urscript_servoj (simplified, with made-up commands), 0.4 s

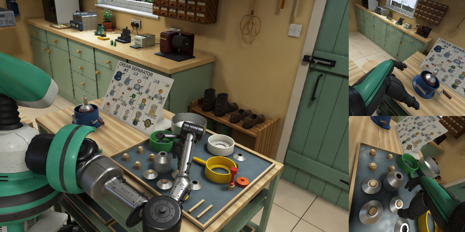R joints 119 124 -95 124 99 -68 -19, 346 -459 79, 0 1 -100, 95 32 1, 62, tips 15 8 124, 23 85 126, 6 85 125, -10 40 66, -22 39 60. L joints 46 76 -24 113 84 -43 67, 577 242 172, 25 -78 -57, -95 -31 1, 96, tips 15 12 123, 23 -106 124, 6 -106 125, -10 -40 66, -21 -39 60. Torso joints 191. Base. Camera -562 -569 738, 88 13 -45, 17 -98 5
right: servoj([2.0794, 2.1677, -1.6666, 2.1647, 1.7363, -1.1932, -0.3347])
right: rq_move(91)
right: set_thumb([0.015, 0.008, 0.124])
right: set_index([0.023, 0.085, 0.126])
right: set_middle([0.006, 0.085, 0.125])
right: set_ring([-0.010, 0.040, 0.066])
right: set_little([-0.022, 0.039, 0.060])
left: servoj([0.8049, 1.3184, -0.4271, 1.9718, 1.4655, -0.7423, 1.1674])
left: rq_move(0)
left: set_thumb([0.015, 0.012, 0.123])
left: set_index([0.023, -0.106, 0.124])
left: set_middle([0.006, -0.106, 0.125])
left: set_ring([-0.010, -0.040, 0.066])
left: set_little([-0.021, -0.039, 0.060])
set_torso([0.191])
set_base([0.000, 0.000, 0.0000])

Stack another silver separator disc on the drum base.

right: servoj([2.0623, 2.1954, -1.7160, 2.1670, 1.7085, -1.1383, -0.3639])
right: set_little([-0.021, 0.039, 0.060])
left: servoj([0.8062, 1.3177, -0.4270, 1.9717, 1.4652, -0.7439, 1.1679])
left: set_middle([0.005, -0.106, 0.125])
left: set_little([-0.021, -0.038, 0.061])
set_base([0.000, 0.000, -0.0002])
